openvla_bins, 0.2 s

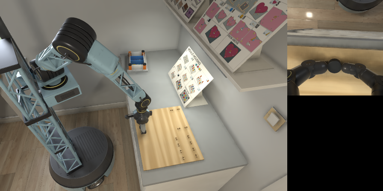R -14 212 1130, -1 70 71, -19 -70 69, 26, tips 0 -27 157, 30 123 159, 0 22 159, -30 123 157. Camera 966, 1 -70 -71

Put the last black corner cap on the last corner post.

128 124 125 128 128 128 18 128 129 127 128 125 130 128 127 127 128 123 131
